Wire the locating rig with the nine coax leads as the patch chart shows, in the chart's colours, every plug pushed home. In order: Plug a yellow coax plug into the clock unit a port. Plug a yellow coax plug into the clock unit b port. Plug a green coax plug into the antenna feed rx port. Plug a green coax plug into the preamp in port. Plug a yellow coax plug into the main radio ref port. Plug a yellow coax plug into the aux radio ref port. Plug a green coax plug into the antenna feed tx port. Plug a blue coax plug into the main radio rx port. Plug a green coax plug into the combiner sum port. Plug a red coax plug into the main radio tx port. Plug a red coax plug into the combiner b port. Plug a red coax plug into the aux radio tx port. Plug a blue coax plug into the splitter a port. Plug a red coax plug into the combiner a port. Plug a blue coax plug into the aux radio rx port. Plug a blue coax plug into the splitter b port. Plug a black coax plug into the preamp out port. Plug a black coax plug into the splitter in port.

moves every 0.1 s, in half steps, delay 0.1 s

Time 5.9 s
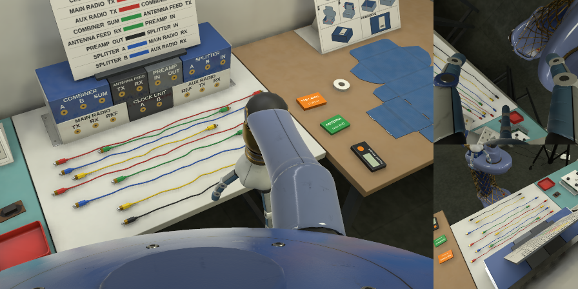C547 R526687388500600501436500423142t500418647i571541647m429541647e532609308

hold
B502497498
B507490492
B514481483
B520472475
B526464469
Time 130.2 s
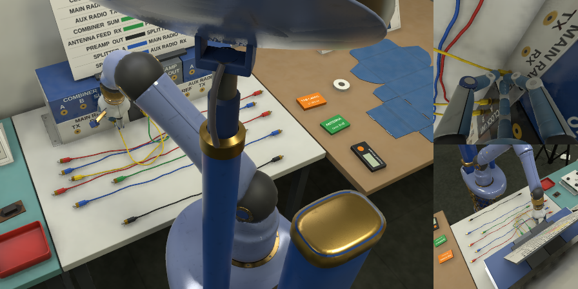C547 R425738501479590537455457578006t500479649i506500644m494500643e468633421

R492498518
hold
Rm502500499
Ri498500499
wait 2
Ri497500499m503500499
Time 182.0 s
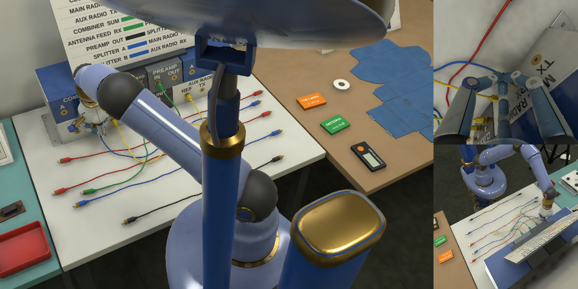C547 R413742493488597522452475584004t500483648i507498644m494499642e458644418

R495490510514500508500m507500497
R497488508514500508500i491500496
R497486508514500508500m506500497
R495488510514500508500
R494488511514500508500
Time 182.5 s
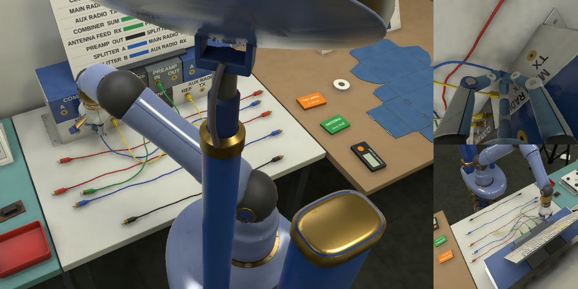C547 R413740493483594530453465581005t500480649i506499643m494500643e460640415

R492490514514500508500
R493492516514500508500
R492496514511500506500t500514494i493501497m505501498
R491496516510502505500t500512495i497503499m502503500
R492496518508502503500i497503500
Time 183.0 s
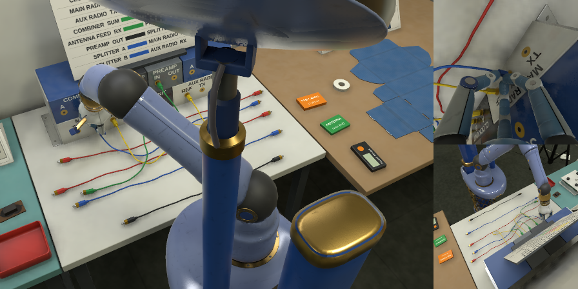C547 R412738494478590538455457578006t500479649i506499643m494500643e461638413

R492498518506500504500
hold
Rt500517494i496500498
R493502516505500502500
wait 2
Ri497500498m502500499
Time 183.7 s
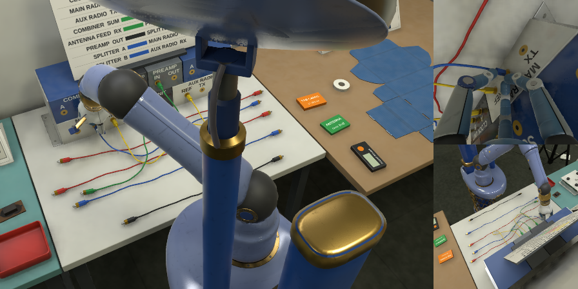C547 R412737495478590539455455578010t500475650i506502644m493503644e461638413

hold
hold
hold
Ri497500499
hold
hold
hold
Ri496500499
hold
hold
Rm503499499
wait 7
Ri497499498m502499499
hold
hold
Rm503500499
hold
hold
hold
R499494503i497500499
R505486492t500515495i500502500m500501500
R511478483503494501500t500509496i506506501m494505501
R513474473499486498500t500494500i511508502m490507502e523468487
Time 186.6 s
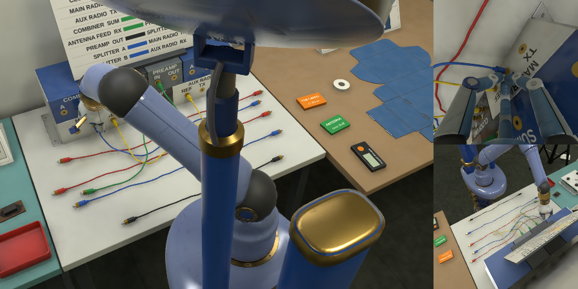C547 R412735494477589540455454577002t500488646i507503645m492503644e462636411

R514476464494478496500t500492501m491506502e530466495
R510482460492470495500e536466503
R507486458491466493500i503502501e533470508
R507490457490466491500t500499500
R502494456490466491500
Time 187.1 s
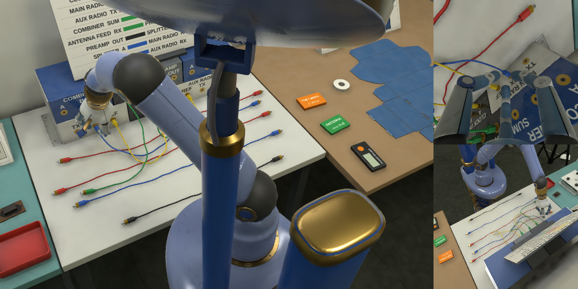C547 R415730482472592527433461563024t500480647i517510647m483510646e471626411

R500496457490464491500
R498496456492464490500
R498498456492466490500
R495500455492466490500
R493502455494464490500
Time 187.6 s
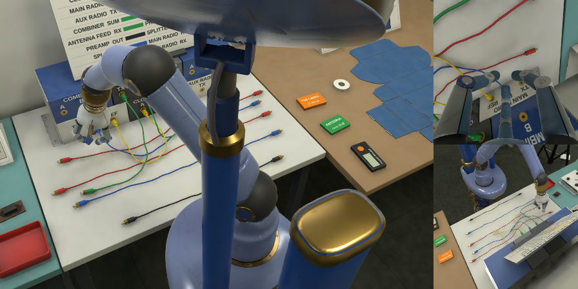C547 R415729469474596512413472540025t500479647i517510647m483510646e475623412

R493504455496464489500
R493506455496464489500
R493506455496466489500
R493506455498466488500
R492508456498464488500
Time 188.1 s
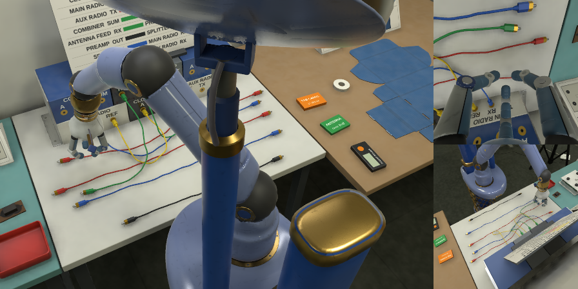C547 R414731457482598502402482509025t500479647i517510647m483510646e474623411

R491510454498464488500
R490514459500466489500
R490516459500466489500e481514484
R492520462500466489500
R493520471503470490500
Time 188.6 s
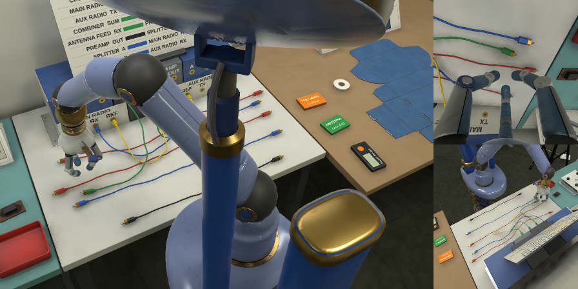C547 R412734446492600498402492480025t500479647i517510647m483510646e471626409

R497518482502480493500
R498512490500488496500
R499506496
R499502498500498500500
hold
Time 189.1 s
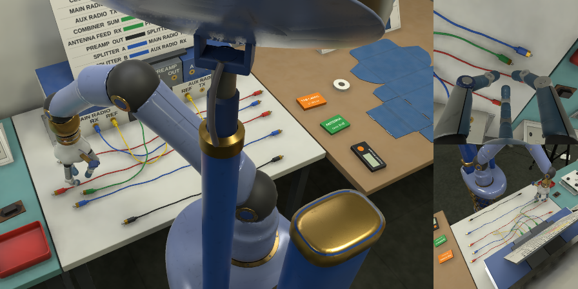C547 R411738442497600499406497466025t500479647i517510647m483510646e468628407

hold
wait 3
R515518494500502500500
R528534489500506500500
R529538487500506500500
R524536489502504499500
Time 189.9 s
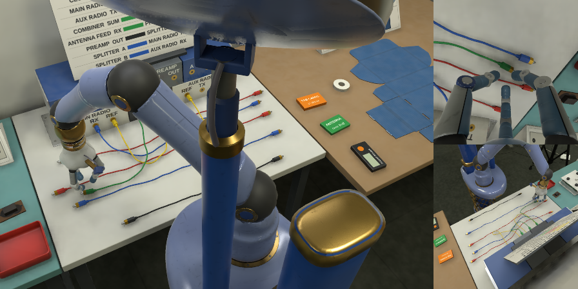C547 R415743441497600499405496468025t500479647i517510647m483510646e468628407

R515530494
R506522498500502500500
R501514502
R500508500
R500504500
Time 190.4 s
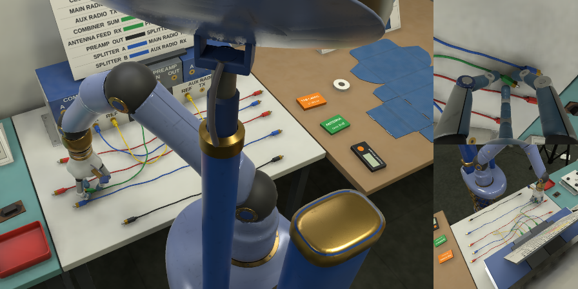C547 R417749440497600499405497470024t500480646i517510647m483510646e466630408

hold
hold
R500502500t500502501i497498500m503498500
R503502501t500504500i495497499m504498500
R504502500t500504500m504498500
R503504501t500505500i495497500m504497500
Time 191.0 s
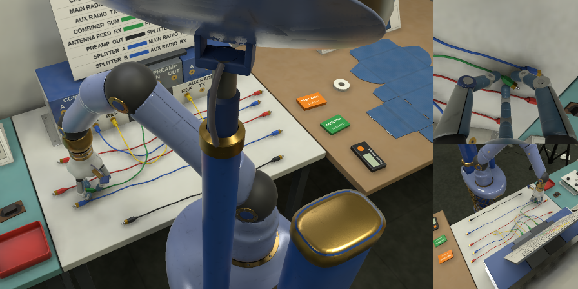C547 R418749440497600499405497470020t500482647i515509647m484509647e466630408

Rm500500499
Rt500501500i499499500m502499499
Rt500506497i492495495m510495495
Rm510495496
R500504500498500505500
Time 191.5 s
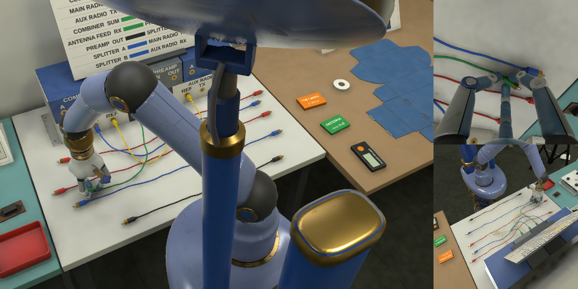C547 R418749440497600499405497470014t500484647i512507647m486507646e467630408

R500502500497500508500i493497497
R500502500497500510500
R500502500498500511500
R499502498496498512500
R499500498495498510500
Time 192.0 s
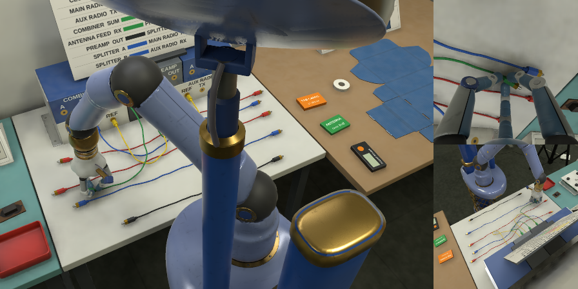C547 R418749440491600498405491471011t500485646i511505646m488505646e469628410

R499500498495500510500
R500502500495500510500m506498497
R500500500497500510500t500504499i493498497m507497497
R500498500498500507500t500505498i492497496m508496496
Rt500506497i491496495m510496495
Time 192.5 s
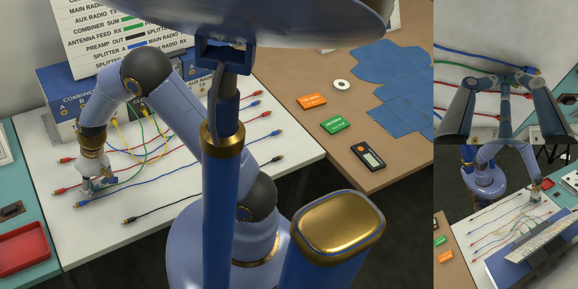C547 R418749440482598494406481470008t500487645i510504645m489505645e473626415

R500498500t500506497i489496494m511495494
R500492500
R501484502m510496495
R501474504500506500500
R505464507500512500500
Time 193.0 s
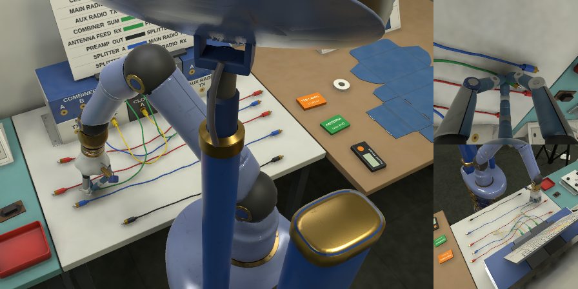C547 R418746440481598494406480471005t500491644i510503645m489504645e476624414

R508458516499522498500
R512458525501532497500
R514464535501536497500
R517470543500536496500m511496494
R516474547500538496500e498498488
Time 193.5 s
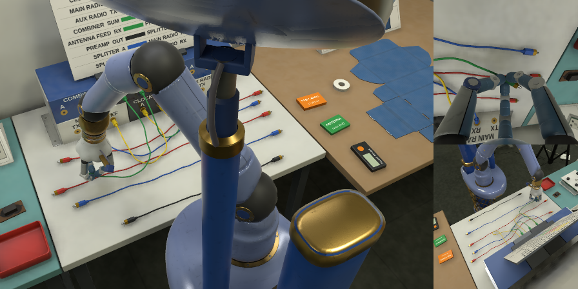C547 R421737446481598499402481492005t500491644i510503645m490504645e479620411

R514474548500538496500
R514474548500538496500
R511476550500536496500
R508476548500536496500
R506476549499536498500
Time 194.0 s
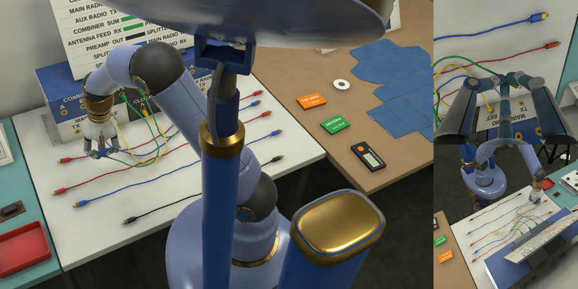C547 R425730459485599504405485527005t500491644i510503645m490504645e479620409

R505476552499536498500
R503476552499538496500
R499480552499538496500
R497482553501536497500
R493486554501536497500
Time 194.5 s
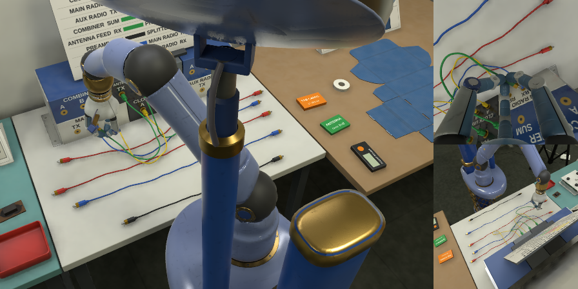C547 R426724473490599507420488558005t500491644i510503645m490504645e475623412

R489488554499536498500
R485494551497536499500t500505498i488496494m512495494
R486498546499534498500t500506497i486495492m514494492
R486500536500526500500t500507496i485494491m515493491
R489502526500518500500e482526514
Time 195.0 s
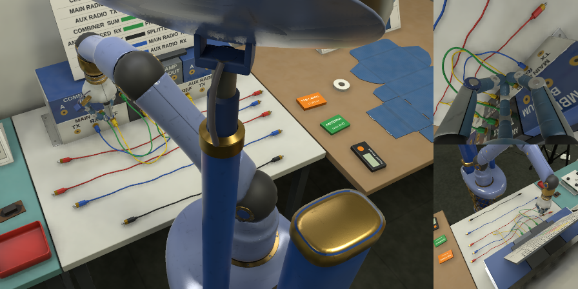C547 R423721487495600508443491582005t500491644i510503645m490504645e468632419

R492502514m515494491e487516505
R495500504
hold
hold
hold
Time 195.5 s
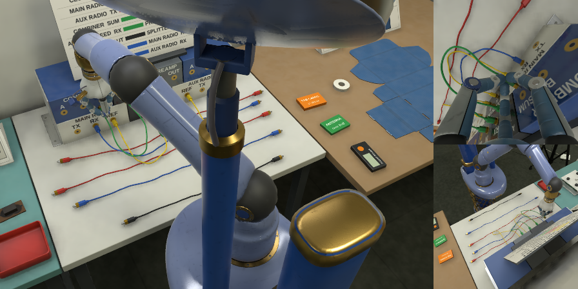C547 R421721490496600508450491586004t500491644i510503645m490503645e465636421

hold
hold
R509502512497502499500
R516502524496502500500
R509502524
R501500514
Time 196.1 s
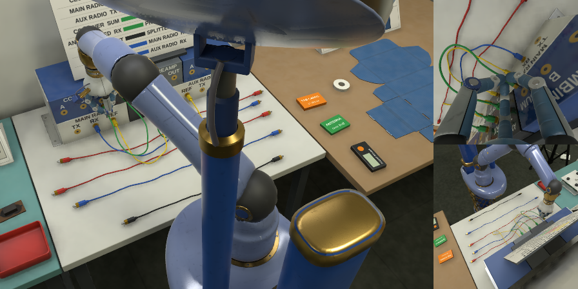C547 R423722494496600506451493587004t500491644i510503645m490503645e466637423

R497500510
R497500508
R498498505
R497494503503500501500
R498492505t500505498
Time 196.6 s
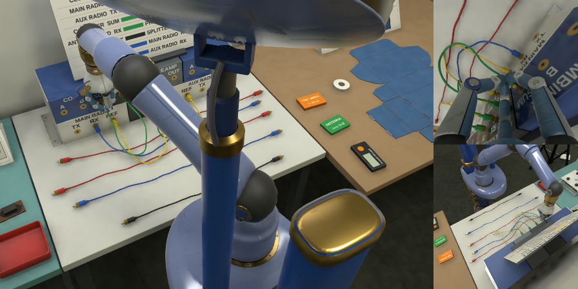C547 R422722496496600506451493587003t500493643i510503645m490503645e466638425

R500492504505500502500t500503499i487496493m513496493
R500494504t500505498i486496492m514495492
Rt500506497i485496491m515495491
hold
hold
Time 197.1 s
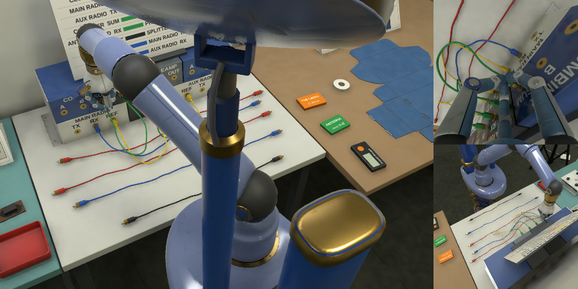C547 R422721496495600508451491587004t500492643i511502645m490502645e466638425

Rt500503499
Rt500496503i489497494m511497494
hold
Rt500496503
Rt500497503
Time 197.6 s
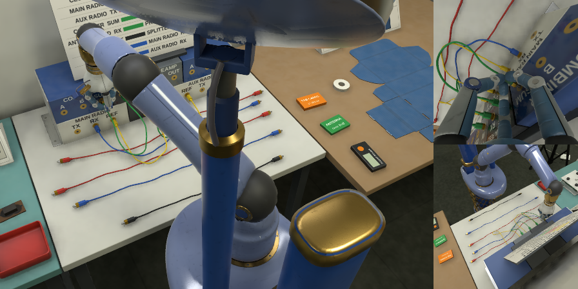C547 R422721496495600508451490587006t500490645i511501645m489501645e466638425

Rt500498503
hold
hold
hold
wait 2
R510502475499488498500
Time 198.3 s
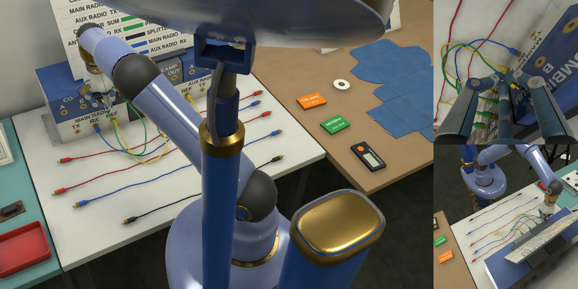C547 R422721497495599509451490587007t500486649i511501645m490501645e466637425

R520502452497474499500
R522502440498468501500
R519506439497468499500
R515510438499468498500
R510512438499466498500
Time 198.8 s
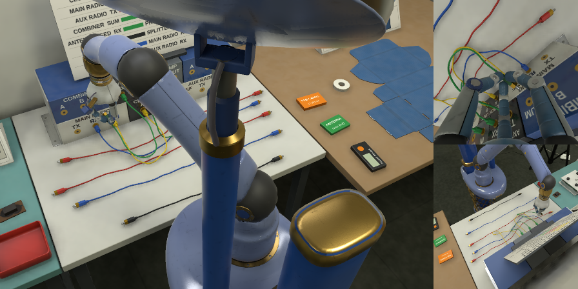C547 R426722483494600507431491572007t500486649i511501645m490501645e471629418

R508514439497466497500e513480472
R505516440497468497500
R502518439497468499500
R503520441499468498500
R499522442499468498500
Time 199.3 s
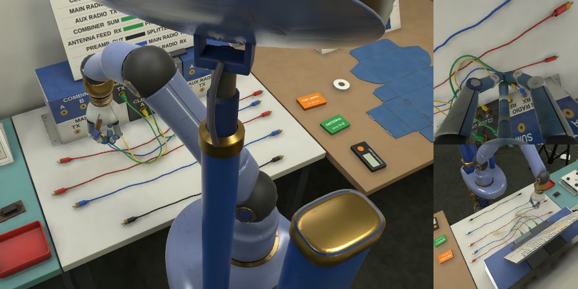C547 R428727466493600504412492547007t500486649i511501645m490501645e475623411

R497526443497468499500
R498528445497468499500
R497532448499468498500
R495538453499468498500
R496542461499470498500
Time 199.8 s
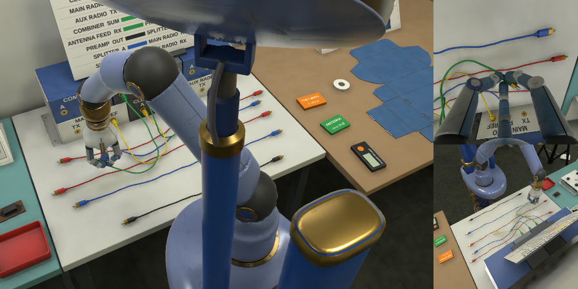C547 R427736450494600501401494516007t500486649i511501645m490501645e476621407

R498540473499476498500
R498534484499482498500
R499530492500488500500
R501526497
R502522499
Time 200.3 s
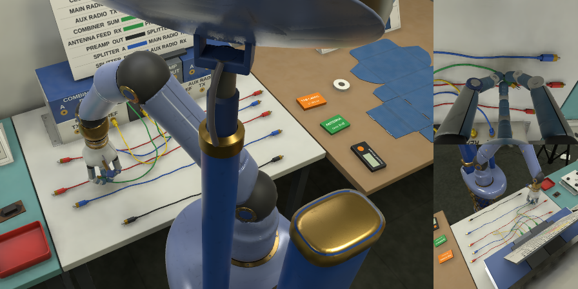C547 R426745446495600501400495501007t500486649i511501645m490501645e473624408

R502518499
R501512502
R501508502
hold
hold
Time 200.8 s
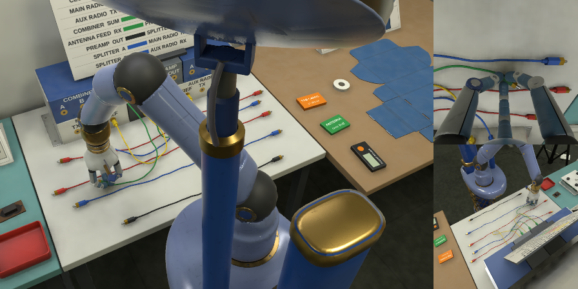C547 R426748446495600501400495501007t500487649i511501645m490501645e471626410

Rt500500498i490498495
Rt500497498m509498495
Rt500500498i501505502m498505502
Rt500495499i507509502m492509502
Rt500494500i510511502m490511502
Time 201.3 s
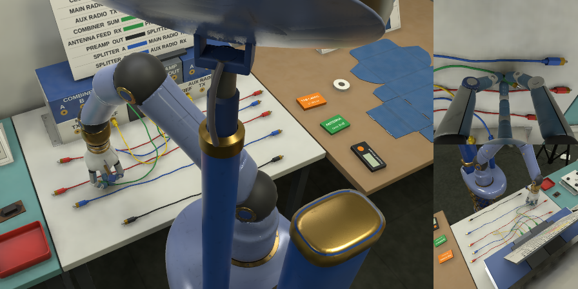C547 R427749446495600501400495501009t500486647i511503646m489504646e471626410

Ri508508501m493507501
Ri503503500m498502500
Ri499500500m500499500
hold
Ri499499500
hold
R500496500
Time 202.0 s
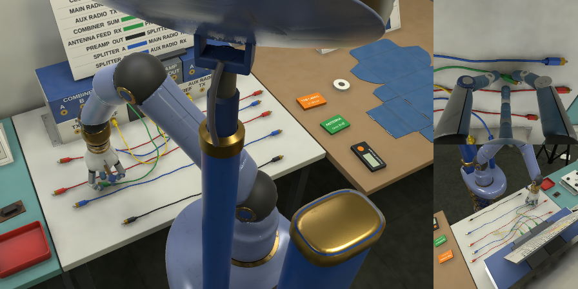C547 R427749446495600501400495501026t500480647i518511647m482511647e471626410

R500492500
R500486500
R498480501
R495476504499498498500
R491474510
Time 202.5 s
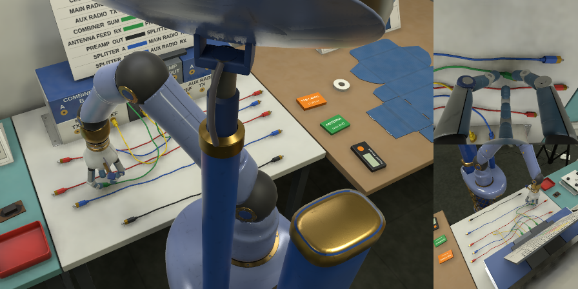C547 R426746446494600501400494501026t500480647i518511647m482511647e472625409

R484474515499500498500e497500493
R482472515
R484478513
R488484509499500498500
hold
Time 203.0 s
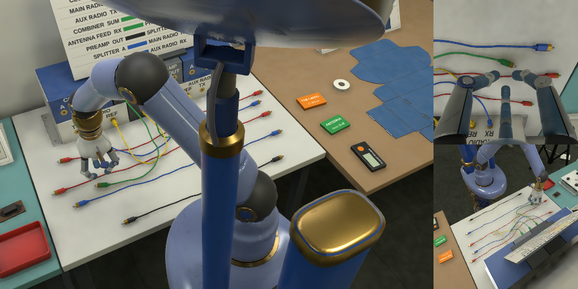C547 R422739450496600500400496500026t500480647i518511647m482511647e472625408

R499498503
hold
hold
hold
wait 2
R509518490500490500500
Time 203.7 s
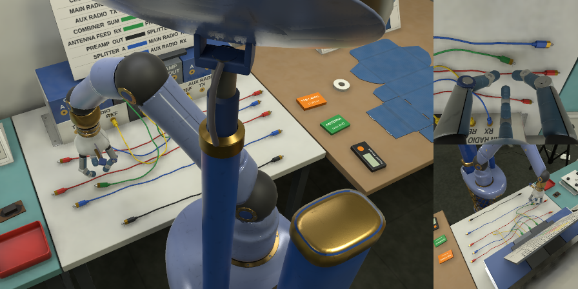C547 R422738450497600500400497500026t500480647i518511647m482511647e472625409

R518536480500482500500
R519540478501482502500
R515536483501486502500
R507530491500492500500
R503522497
